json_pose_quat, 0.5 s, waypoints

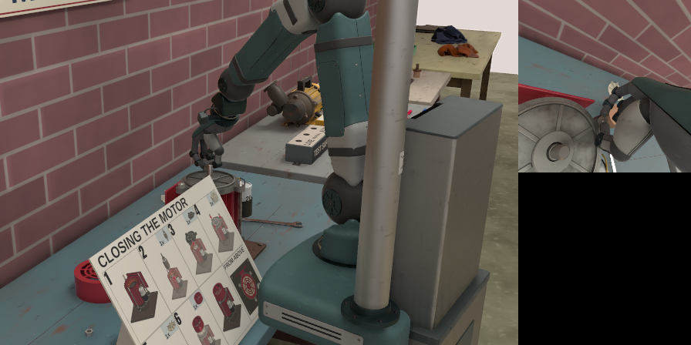R 497 -143 184, -11 4 -99, 93 -34 -11, 1, tips 13 35 107, 22 58 108, 6 45 74. Base. Camera -416 1032 720, 52 -79 -34, -83 -56 2
{"arm": {"position": [0.497, -0.143, 0.184], "rotation": [0.046, -0.817, -0.573, 0.033], "gripper": 0.001, "thumb": [0.013, 0.035, 0.107], "index": [0.022, 0.058, 0.108], "middle": [0.006, 0.045, 0.074]}, "base": [0.000, 0.000, 0.000]}

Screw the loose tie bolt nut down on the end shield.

{"arm": {"position": [0.496, -0.143, 0.184], "gripper": 0.007, "thumb": [0.012, 0.032, 0.106], "index": [0.025, 0.063, 0.108]}}
